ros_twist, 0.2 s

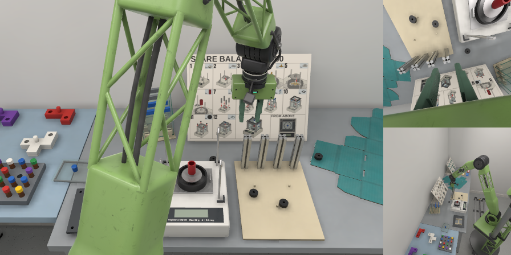R 724 82 204, 0 0 -100, -56 83 0, 34. Base. Camera 7 -235 814, 62 45 -64, 58 -82 -1

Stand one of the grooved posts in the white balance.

twist: {linear: {x: 0.027, y: -0.010, z: -0.129}, angular: {x: 0.00, y: 0.00, z: 0.00}}
gripper: {position: 0.034}
cmd_vel: {linear: {x: 0.000, y: 0.000}, angular: {z: 0.00}}
